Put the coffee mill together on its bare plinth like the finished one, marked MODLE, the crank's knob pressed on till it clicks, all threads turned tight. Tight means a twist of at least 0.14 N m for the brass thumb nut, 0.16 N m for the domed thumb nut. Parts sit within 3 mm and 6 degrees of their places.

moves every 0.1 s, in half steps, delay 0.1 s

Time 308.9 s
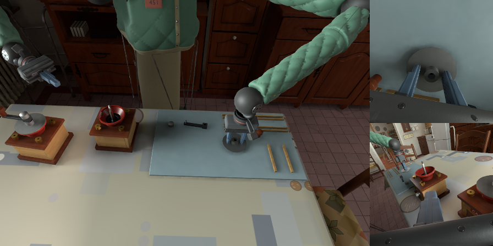C549 R388636410582522447446500416000e292533511 L555677379500600500400500502042e650573445

hold
hold
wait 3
L496478502
L488458503
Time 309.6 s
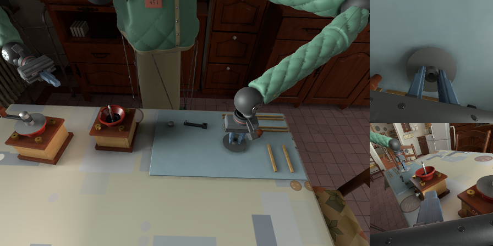C549 R388636410582522447446500416000e292533511 L555677379500600500400500502023e650573445

L464448504e481474475
L438448507
L415452507
L401454507502502502500
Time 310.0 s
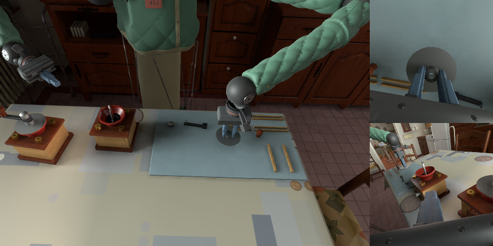C549 R388636411582522447446500416000e292533511 L545666380501600500400501502023e647568441

L398454506e440482429
L397454508e436478428
L399456509e430484430
L399456509500502500500e428484432
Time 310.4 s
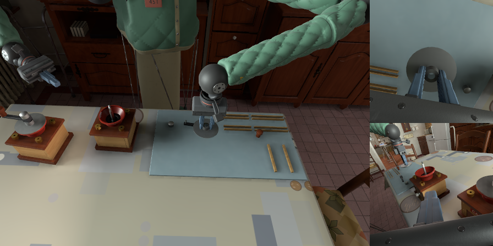C549 R388636410582522447446500416000e292533511 L522657381500600501400500503023e635563427

L399454509e423482434
L399452509e423482438
L399454509498502502500e419482442
L395454508e411484441
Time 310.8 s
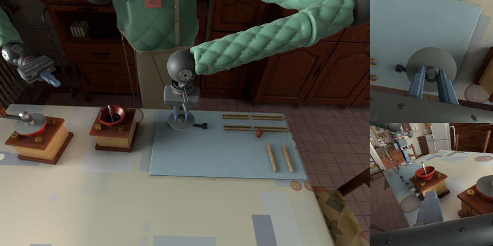C549 R388636410582522447446500416000e292533511 L499647382500600500400500504023e619559413

L397454508e409482445
L399454507e411482451
L399454509500502500500e406484453
L399454509e404482457
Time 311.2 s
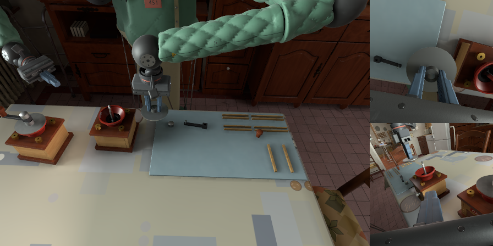C549 R388636410582522447446500416000e292533511 L476638383500600500400500505023e600554401

L399456509e400484461
L401458509e406484467
L409460507500502502500e409484473
L421470508
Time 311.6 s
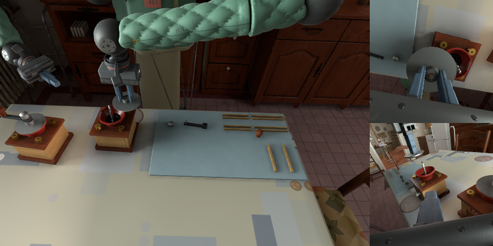C549 R388636410582522447446500416000e292533511 L454629385500600500400500506023e580549393

L440490507
L454508506
L474520503
L490522501
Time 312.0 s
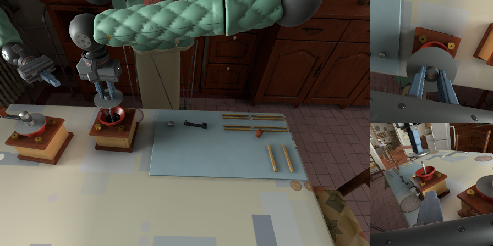C549 R388636411582522447446500416000e292533511 L441628386500600500400500506023e566549390

L500512502
hold
hold
hold
L500508504
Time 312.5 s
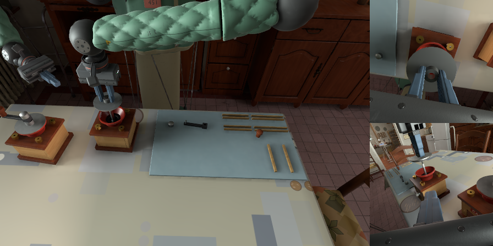C549 R389636411582522447446500416000e292533511 L440631386500600500400500506023e564551389

L500520504
L500528504
L502530502e486516495
L502524502
